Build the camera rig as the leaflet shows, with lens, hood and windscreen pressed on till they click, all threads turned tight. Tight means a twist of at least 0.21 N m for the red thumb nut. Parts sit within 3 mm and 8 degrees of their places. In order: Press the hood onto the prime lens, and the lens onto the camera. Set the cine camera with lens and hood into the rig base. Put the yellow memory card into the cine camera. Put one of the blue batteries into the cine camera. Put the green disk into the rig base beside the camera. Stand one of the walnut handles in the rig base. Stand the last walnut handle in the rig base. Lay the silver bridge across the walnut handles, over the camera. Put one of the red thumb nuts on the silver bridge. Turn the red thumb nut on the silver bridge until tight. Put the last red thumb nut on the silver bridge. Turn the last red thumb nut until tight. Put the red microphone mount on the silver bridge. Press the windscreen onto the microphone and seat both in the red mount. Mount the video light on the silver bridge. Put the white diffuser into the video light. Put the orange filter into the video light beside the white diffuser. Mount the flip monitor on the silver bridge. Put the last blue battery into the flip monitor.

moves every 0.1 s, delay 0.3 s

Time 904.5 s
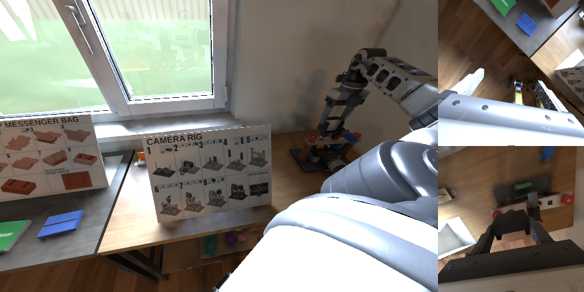C541 R612583370500600499600500509070e604538300 L389557246491599512577500564110e388511168 E460541

R500503500
hold
hold
hold
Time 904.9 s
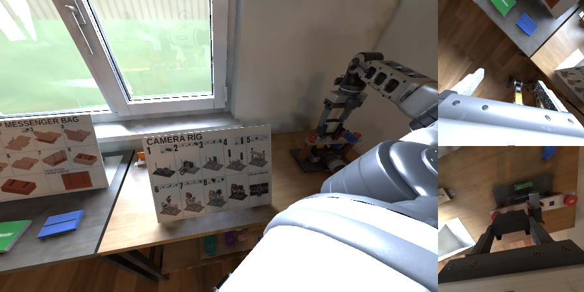C541 R612586370500600499600500509070e604538299 L389557246491599512577500564110e388511168 E460541

R500503499
R500506499
R500506500
R500504500
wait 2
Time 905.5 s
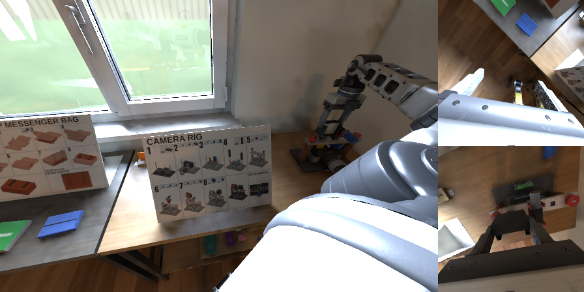C541 R612587370500600499600500509070e604538299 L389557246491599512577500564110e388511168 E460541

hold
R500502500500500501513
hold
hold
hold
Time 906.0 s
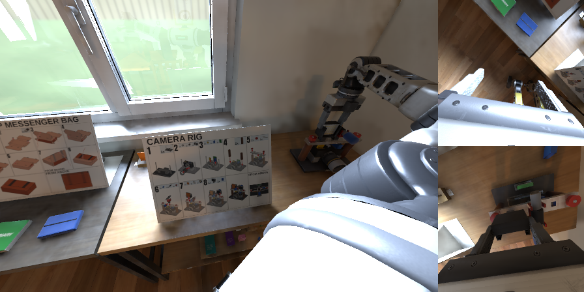C541 R612588370500600499600500509070e605538299 L389557246491599512577500564110e388511168 E460541

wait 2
R499493500
R499482500
R488476503
R468478508
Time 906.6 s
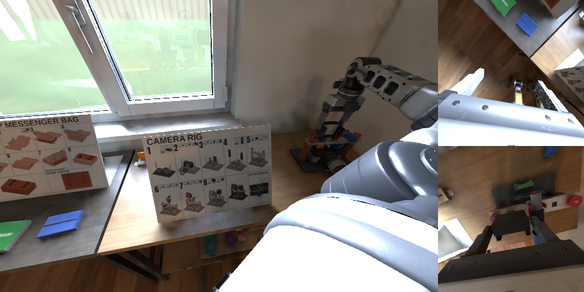C541 R612588370499600499600501509083e605539299 L389557246491599512577500564110e388511168 E460541

R450483513500499499500
R441490515
R438496515500498500500
R438499515
